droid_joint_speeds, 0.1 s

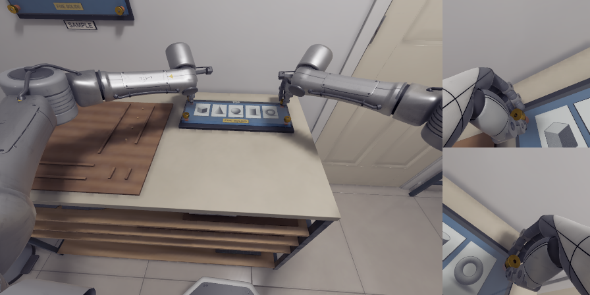R joints 76 45 -78 81 57 -56 58, 821 -176 49, -1 0 -100, 100 9 -1, 17, tips 16 36 133, 26 70 135, 7 68 135, -11 43 65. L joints 75 47 -79 86 49 -70 81, 804 208 49, 0 1 -100, -96 -28 0, 16, tips 16 -36 134, 26 -66 135, 7 -70 135, -11 -44 64. Torso joints 590. Base. Camera 136 8 507, 66 7 -75, 11 -99 0

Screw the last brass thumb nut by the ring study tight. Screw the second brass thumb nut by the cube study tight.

[0.04, -0.49, -0.04, -0.35, -0.33, -1.20, 1.73, 0.98, 0.000, 0.000, 0.000, 0.000, 0.000, 0.000, 0.000, 0.000, 0.000, 0.000, 0.000, 0.000, -0.03, 0.22, -0.07, -0.17, 1.00, 1.29, -2.39, 0.99, 0.000, 0.000, 0.000, 0.001, -0.001, 0.009, 0.000, 0.000, 0.000, 0.000, -0.002, -0.017, 0.056, 0.000, 0.000, 0.00]
